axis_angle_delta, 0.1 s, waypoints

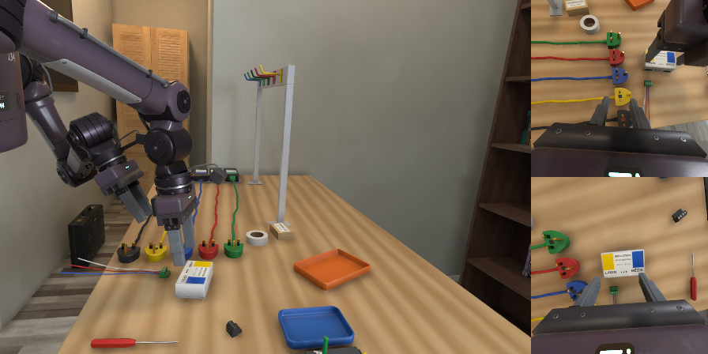R 500 -231 71, 13 -4 -99, -27 -96 0, 69. L 414 -99 103, 50 -15 -86, -28 -96 1, 36. Camera 487 -835 364, 26 94 -23, 96 -26 5

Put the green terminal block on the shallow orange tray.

right position: -1.8 1.2 0.0; rotation: -0.25 -0.97 0.00 9.1; gripper: 4.0
left position: -0.9 5.1 1.5; rotation: 0.85 0.07 0.51 0.5
